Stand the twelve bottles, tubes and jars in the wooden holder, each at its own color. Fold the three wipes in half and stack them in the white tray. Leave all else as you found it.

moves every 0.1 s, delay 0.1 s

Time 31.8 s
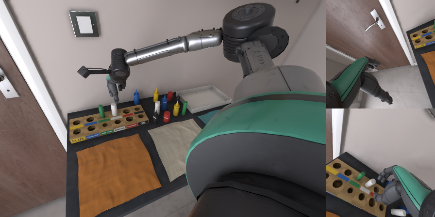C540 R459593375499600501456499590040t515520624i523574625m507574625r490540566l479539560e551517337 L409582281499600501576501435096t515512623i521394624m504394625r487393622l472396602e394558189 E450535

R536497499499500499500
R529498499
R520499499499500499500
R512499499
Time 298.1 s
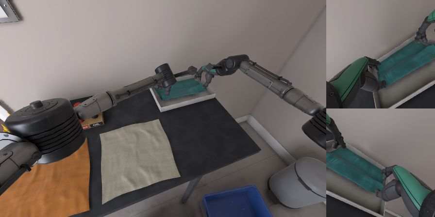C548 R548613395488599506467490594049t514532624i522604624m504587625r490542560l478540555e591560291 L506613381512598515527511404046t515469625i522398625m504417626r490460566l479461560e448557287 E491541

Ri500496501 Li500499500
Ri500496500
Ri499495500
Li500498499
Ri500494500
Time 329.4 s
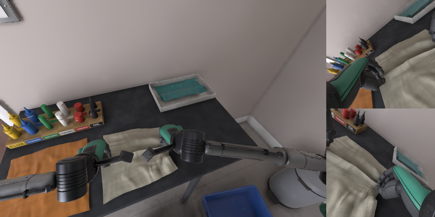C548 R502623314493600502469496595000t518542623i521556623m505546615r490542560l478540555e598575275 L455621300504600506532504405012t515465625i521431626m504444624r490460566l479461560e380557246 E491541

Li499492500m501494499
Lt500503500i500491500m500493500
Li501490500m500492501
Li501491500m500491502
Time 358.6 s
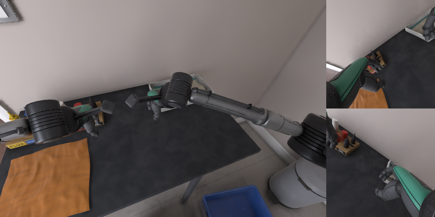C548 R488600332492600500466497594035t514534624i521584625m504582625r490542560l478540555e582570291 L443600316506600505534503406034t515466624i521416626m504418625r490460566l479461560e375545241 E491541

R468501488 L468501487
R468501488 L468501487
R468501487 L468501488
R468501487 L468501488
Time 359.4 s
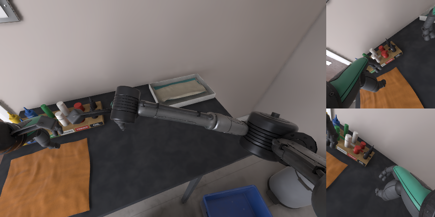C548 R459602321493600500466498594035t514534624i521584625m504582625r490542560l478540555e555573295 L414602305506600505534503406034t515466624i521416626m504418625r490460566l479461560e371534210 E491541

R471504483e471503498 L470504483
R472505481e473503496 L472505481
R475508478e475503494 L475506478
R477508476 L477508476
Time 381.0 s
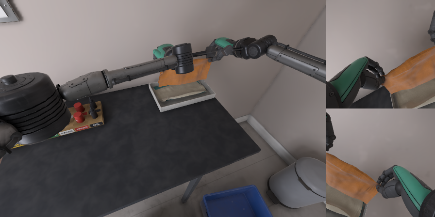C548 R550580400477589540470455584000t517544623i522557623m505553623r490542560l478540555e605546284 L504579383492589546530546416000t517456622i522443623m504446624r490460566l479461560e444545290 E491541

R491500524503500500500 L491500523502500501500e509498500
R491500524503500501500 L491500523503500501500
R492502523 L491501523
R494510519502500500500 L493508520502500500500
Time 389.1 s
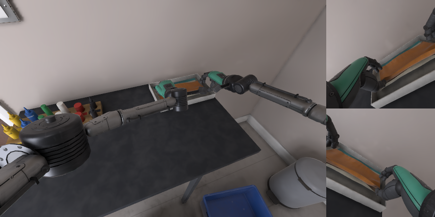C548 R552614392480592532469463588034t515534625i521584625m504582625r490542560l478540555e604558281 L507613376495592538531537413034t515466624i521416626m504419625r490460566l479461560e449564284 E491541

R501480498495499498500 L501480498495500498500
R501478498493499498500 L501478497493500497500
R501480496492500497500 L502480497492500497500e496484507
R501482496491500497500 L502482496491500497500e497480508
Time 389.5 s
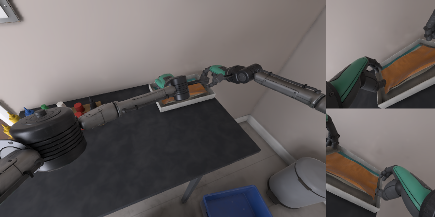C548 R553606390483596523467473591034t515534625i521584625m504582625r490542560l478540555e605554282 L508605374499596528533527409034t515466624i521416626m504419625r490460566l479461560e447559286 E491541

R501483496490500497500 L501482496490500497500e497479507
R501483496490500497500 L501483496490500496500e498480506
R501484496491500496500 L501484497491500496500e500484505
R501487497492500497500 L501487497492500497500e501488503
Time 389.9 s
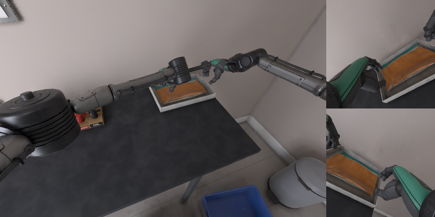C548 R554600388488599511466486593035t515534625i521584625m504582625r490542560l478540555e604550284 L509599372503599516534514407034t515466624i521416626m504419625r490460566l479461560e446551289 E491541

R500491498494500498500 L501491497494500498500e501491502
R501495499 L501495499
L500498500
hold
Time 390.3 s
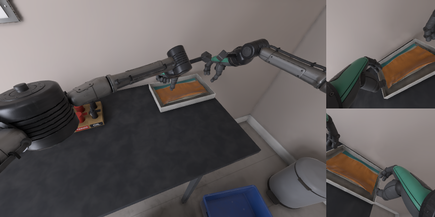C548 R554598388489599506466491594034t515534625i521584625m504582625r490542560l478540555e603549286 L509597371505599511534509406034t515466624i521416626m504419625r490460566l479461560e446549290 E491541

hold
hold
R499500499t500485500i503491500m502494500r500499503l500500503 L497499496t500515500i503508500m502506500
R497500498499500500500t500479500i503496500m502499500 L495498490t500521500i503503500m502500500
R495500495t500476499i502504500m502506500l500500502 L491496482501500500500t500524500i502495500m502493500
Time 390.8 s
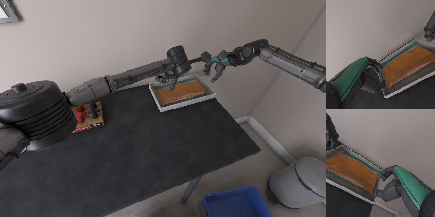C548 R553598387489599505466492594046t515518625i524579625m506579625r490541563l478540557e603549285 L507597369505599511534509406046t515482625i524420626m506421625r490460566l479461560e444549289 E491541

R492499493499500499500t500480499i500513500m500514500r500500502l501500502 L487494476t500521500i500487500m501486500
R490500490498500498500t500481500i500515500m500517500r500500502 L484493472501500501500t500519500i500484500m500483500
R488501489497500499500t500483500i500514501m500517500r500500502 L483492470501500501500t500516500i500485500m500483500e469499496
R487503487497500499500t500485499i500514499m500515500l500499501 L484493469501500501500t500515498i500490499m500485500e470498495
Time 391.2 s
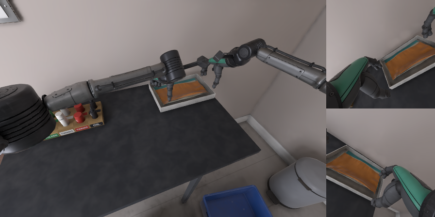C548 R550598383491600502466495594086t515496625i524596626m506597625r490541565l479540559e603549285 L502594359504599514534512407086t515503625i524402626m506402626r490460566l479461560e431550288 E491541

R487504487497500499500 L484493469501500501500t500509498i500492498m500491500
R487506488497500499500i500504499 L484493469501501500500
R486508489498500499500i500503499 L483493469501501500500
R486510490498500499500i500503499 L482494470501501501500
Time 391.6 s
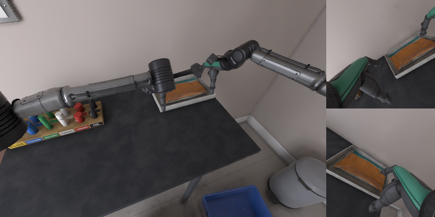C548 R544601378492600499466499594096t515488623i524605625m506606625r490541565l478539559e603549285 L495591346504599516533514407096t515512623i524398625m507394626r490460566l479461560e419551285 E491541

R487512491498500499500 L482495470502502501500
R488513492498500500500 L483496470502502501500e475497489
R488513492 L483496469501503501500
R489513492499500499500 L482495469501503501500
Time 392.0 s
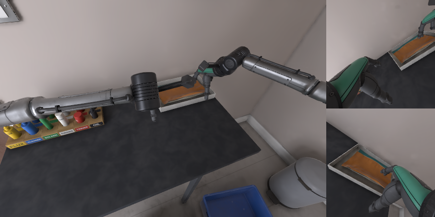C548 R539606375493600496466501594096t515488623i524606624m506606625r490541565l478539559e602551286 L487589334503598519530517406096t515512623i524397625m506394626r490460566l479461560e409550280 E491541

R490513493498500499500 L482496470501503501500
R491510494 L483496471501502501500
R493508496 L484496473501502501500
R495505497 L489497480501502501500
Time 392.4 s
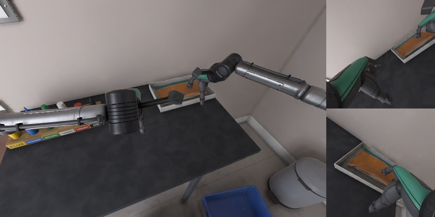C548 R535611372494600494466503594096t515488623i524606624m506606625r490541565l478539559e601553286 L479587321503598522526520406096t515512623i524397625m506394626r490460566l479461560e399550274 E491541

R497503498 L493498487e491496494
R499501499 L497499494
L499499498500500500500
L500500500
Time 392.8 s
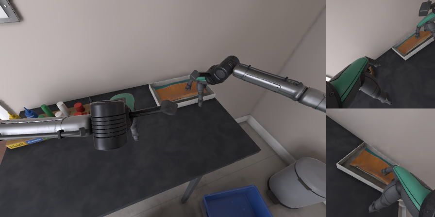C548 R534612372493600494466503594096t515488623i524606624m506606625r490541565l478539559e600553286 L478587318503597522525521405096t515512623i524397625m506394626r490460566l479461560e397549272 E491541

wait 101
R500500500
R500502499
R500505499
R500506499499500499500
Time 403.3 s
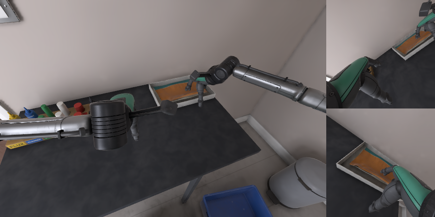C548 R534613371494600494466503594096t515488623i524606624m506606625r490541565l478539559e600554286 L478587318503597522525521405096t515512623i524397625m506394626r490460566l479461560e397549272 E491541

R500505500
R500505500
R500506499
R500506498
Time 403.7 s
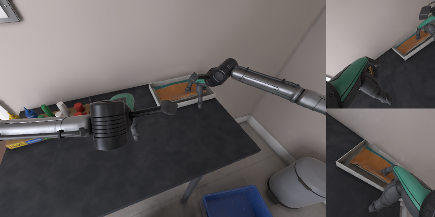C548 R534615371494600493466504594096t515488623i524606624m506606625r490541565l478539559e600554287 L478587318503597522525521405096t515512623i524397625m506394626r490460566l479461560e397549272 E491541

R501506498
R501505498
R501505498
R501505498
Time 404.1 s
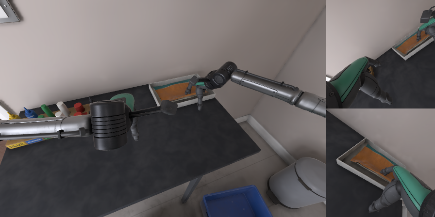C548 R535617371494600493466504594096t515488623i524606624m506606625r490541565l478539559e600555286 L478587318503597522525521405096t515512623i524397625m506394626r490460566l479461560e397549272 E491541

R501505498
R501505498
R501505498
R501505498
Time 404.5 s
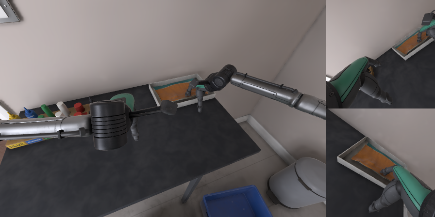C548 R535620370494600493466504594096t515488623i524606624m506607625r490541565l478539559e600556286 L478587318503597522525521405096t515512623i524397625m506394626r490460566l479461560e397549272 E491541

R500505498
R500505498
R500503498
hold
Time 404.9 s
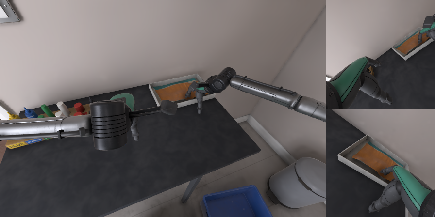C548 R535621369494600494466504594096t515488623i524606624m506608625r490541565l478539559e600557285 L478587318503597522525521405096t515512623i524397625m506394626r490460566l479461560e397549272 E491541

R500500500m500499500
hold
Rm500498500
hold
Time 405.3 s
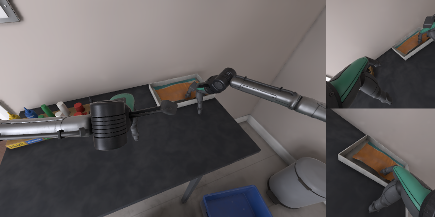C548 R535621369494600494466504594096t515488623i524606624m506607625r490541565l478539559e600557285 L478587318503597522525521405096t515512623i524397625m506394626r490460566l479461560e397549272 E491541

Rm500498501
hold
hold
R500500500
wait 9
Rm501498500
hold
hold
Rm500499500
hold
hold
Rm499500500
hold
hold
hold
hold
Rm500500501
hold
hold
hold
hold
hold
hold
Rm500500499
hold
hold
Rm499500500
hold
hold
hold
Rm500500501
hold
hold
hold
hold
hold
hold
hold
hold
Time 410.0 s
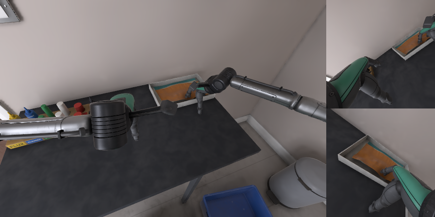C548 R535621369494600494466504594096t515488623i524606624m506606625r490541565l478539559e600557285 L478587318503597522525521405096t515512623i524397625m506394626r490460566l479461560e397549272 E491541

hold
Rm500500499
hold
hold
hold
hold
Rm500500501
hold
hold
hold
hold
hold
hold
hold
hold
hold
hold
hold
hold
hold
hold
hold
Rm500500499
hold
hold
hold
Rm500500501
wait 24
R500495500
R500490500
R500482500
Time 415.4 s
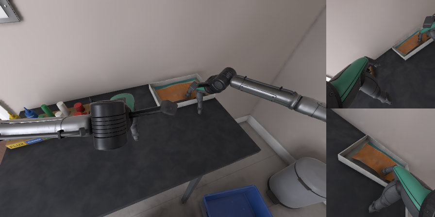C548 R535619369494600494466504594096t515488623i524606624m506606625r490541565l478539559e601556285 L478587318503597522525521405096t515512623i524397625m506394626r490460566l479461560e397549272 E491541

R500476499
R502473498501500501500
R504472496502500501500
R507474493502500501500
